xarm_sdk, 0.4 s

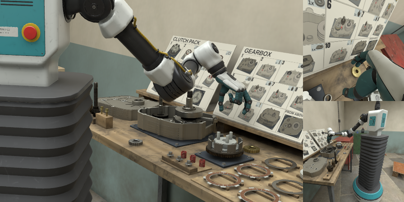R 396 -610 127, 0 1 -100, -24 -97 -1, 68, tips 15 6 125, 24 88 125, 6 89 126, -10 40 66, -21 39 59. Base. Camera -1245 -417 534, 97 6 -23, 7 -100 3
arm.set_servo_cartesian([396.3, -609.6, 126.6, -179.5, -0.2, -13.7])
arm.set_gripper_position(598)
arm.move_thumb(15.3, 5.6, 124.6)
arm.move_index(23.6, 87.9, 125.4)
arm.move_middle(6.0, 88.5, 125.7)
arm.move_ring(-9.9, 40.1, 66.1)
arm.move_little(-21.4, 38.7, 59.4)
base.move(0.0, 0.0, 0.0)

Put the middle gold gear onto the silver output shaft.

arm.set_servo_cartesian([322.1, -659.3, 99.5, -179.8, -0.1, -26.0])
arm.set_gripper_position(602)
arm.move_thumb(15.4, 6.1, 124.5)
arm.move_index(23.5, 87.3, 125.5)
arm.move_ring(-10.0, 40.0, 65.8)
arm.move_little(-21.1, 38.6, 59.3)
base.move(-0.1, -0.1, 0.0)
